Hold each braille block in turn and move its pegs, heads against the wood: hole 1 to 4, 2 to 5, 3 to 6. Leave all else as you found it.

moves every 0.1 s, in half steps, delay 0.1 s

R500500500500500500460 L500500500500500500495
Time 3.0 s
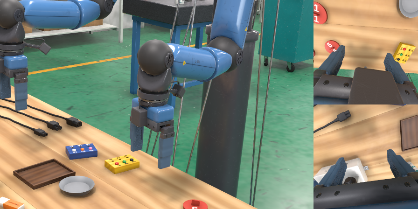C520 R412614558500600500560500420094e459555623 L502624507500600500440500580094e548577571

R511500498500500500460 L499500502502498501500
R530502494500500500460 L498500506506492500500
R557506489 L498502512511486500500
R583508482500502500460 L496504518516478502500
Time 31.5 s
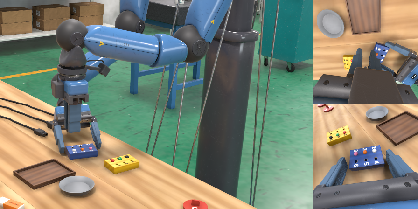C520 R457642556533550420407501462089e483577658 L454621536500600500455500589019e526570570

R500498500500502500473
L500500500
R500500500500500500500
hold
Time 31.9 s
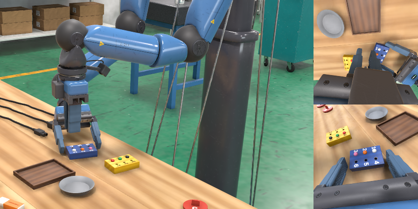C520 R457642555532550420407500463089e483577658 L454621536500600500455500589019e526570570

hold
hold
hold
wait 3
R498492499
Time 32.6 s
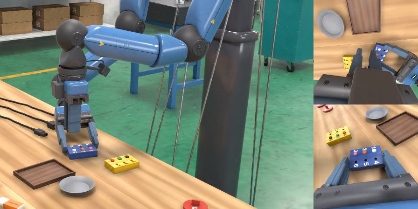C520 R457642555532550420407500463074e483577658 L454621536500600500455500589019e526570570

R496482499500498500500
R490470492500496500500 L493500508
R480462486500494500500 L483500517
R468460478500492500500 L473504526
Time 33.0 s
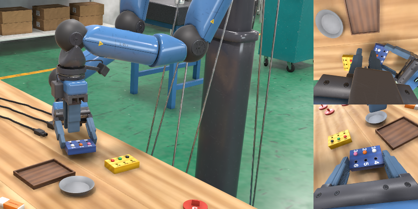C520 R455637554534550420408501461074e483577658 L453621537500600500455500589019e525570570

R463464474500490500500 L466508530
R468474478500490500500 L468516524
R478484484500494500500 L477522517
R490490492 L486520510
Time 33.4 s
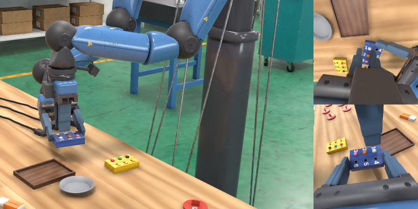C520 R448631549539550423411500455074e476574651 L446624542500600500455500589019e521569571

L491514507
R500498500 L497506503
L499502502
L500500500
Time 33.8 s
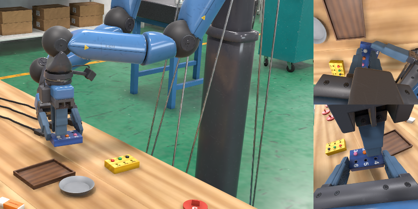C520 R447630549539550423411500455074e474573650 L445626543500600500455500589019e519568571

hold
hold
L501508498
L501514498
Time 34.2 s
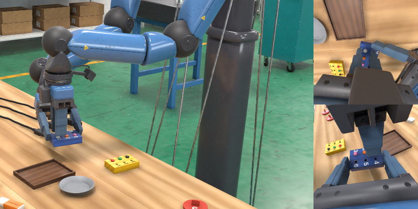C520 R447630548539550423411500455074e474573650 L445627543500600500455500589019e519568571

L500514500499502502500
L500510500
L502506501500500500500
hold
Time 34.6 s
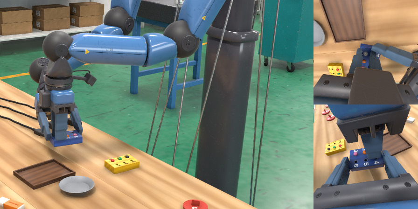C520 R447630549539550423411500455074e474573650 L445630543499600500455500589019e520568571

hold
L500500500500500500481
hold
hold
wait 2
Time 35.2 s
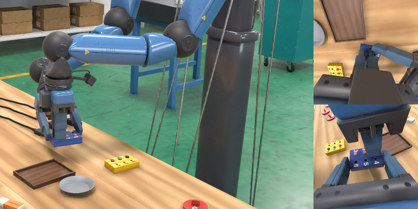C520 R447630548539550423411500455074e474573650 L445630543500600500455500589009e519568571

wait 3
L500490500
L502482501
L502476501
L499476502
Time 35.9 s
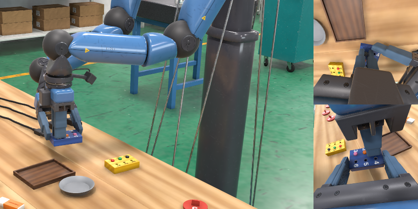C520 R447630548539550423411500455074e474573650 L445628543499600500455500589009e520568571

L497482508
L493490514
L491496518
L491502520
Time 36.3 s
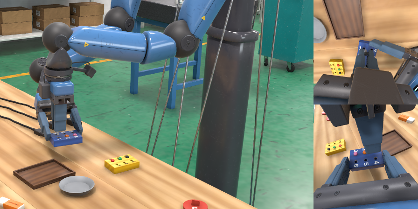C520 R447630548539550423411500455074e474573650 L444624545500600500455500589009e519568572

L493506514
L496506505
L499506502
L500508500
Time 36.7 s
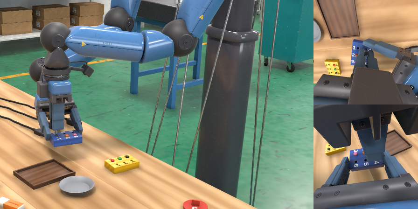C520 R447630549539550423411500455074e474573650 L442625547500600500455500589009e518568573

hold
hold
hold
hold
L502504501
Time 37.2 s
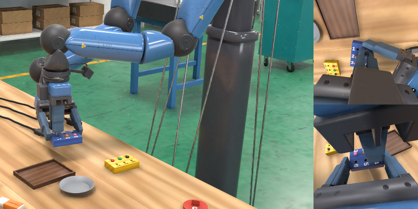C520 R447630549539550423411500455074e474573650 L442626547500600500455500589009e518568573

L502508501
L500510500
L500512500
L500512500
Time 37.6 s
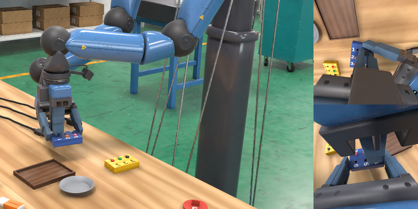C520 R447630549539550423411500455074e474573650 L442628547500600500455500589009e518568573

L500512500
hold
hold
hold
